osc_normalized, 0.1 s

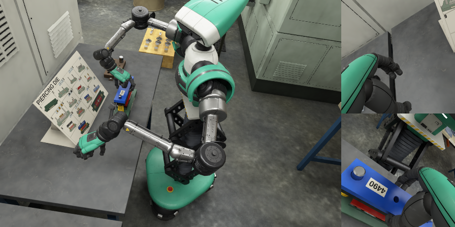R 377 -110 987, 1 1 -100, -96 26 0, 55, tips 15 14 124, 24 84 125, 6 84 125, -10 43 56, -22 42 51. L 503 356 1045, 0 -1 -100, -100 0 0, 54, tips 15 -12 124, 24 -81 126, 6 -82 126, -10 -40 66, -21 -39 59. Base. Camera 371 937 1849, -18 -69 -70, -98 15 11

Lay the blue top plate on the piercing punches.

[-0.001, -0.034, 0.062, -0.001, 0.014, 0.028, -0.49, 0.000, -0.045, -0.006, 0.000, 0.024, 0.000, 0.000, 0.036, 0.000, 0.000, 0.000, 0.006, 0.006, -0.013, 0.013, 0.000, 0.000, 0.000, 0.000, 0.000, 0.000, -0.13, 0.000, 0.000, 0.000, 0.000, 0.000, 0.000, 0.000, 0.000, 0.000, 0.000, 0.000, 0.000, 0.000, 0.000, 0.000, 0.000, 0.000, 0.000]
